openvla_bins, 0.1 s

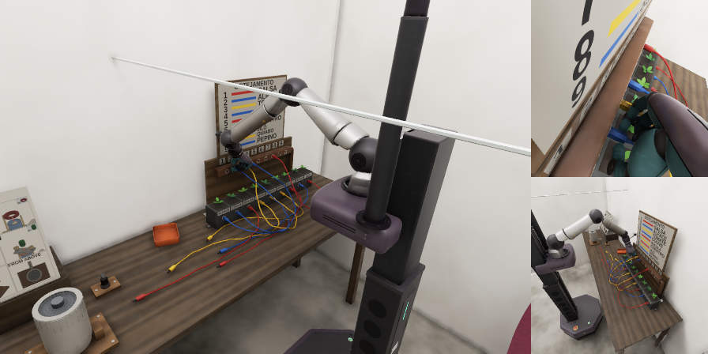R -132 -24 1516, -26 80 54, 72 -22 66, 7, tips 16 31 105, 18 62 108, 6 45 63, -10 43 56, -22 42 51. Base. Camera 834, 3 -90 -43

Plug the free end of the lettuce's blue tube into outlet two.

129 126 128 128 128 128 22 128 126 128 127 131 128 128 128 130 128 127 130 127 128 129 128 128 128
